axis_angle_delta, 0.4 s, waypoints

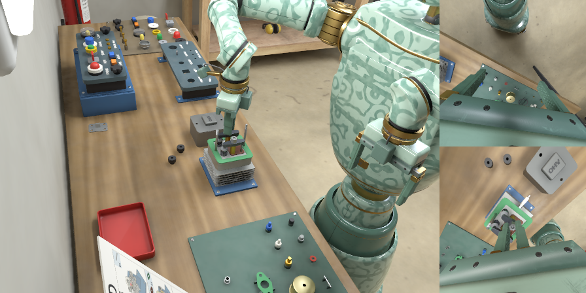R 448 -217 145, 0 -1 -100, -81 -58 1, 13. L 339 138 198, 0 -1 -100, 0 100 -1, 110. Base. Camera 957 372 740, -48 -59 -65, -80 59 6

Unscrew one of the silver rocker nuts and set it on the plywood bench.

right position: 0.1 0.0 -0.1; rotation: 0.00 0.01 1.00 49.5; gripper: 0.0
left position: 0.1 -0.1 0.0; rotation: 0.96 0.29 0.01 0.5
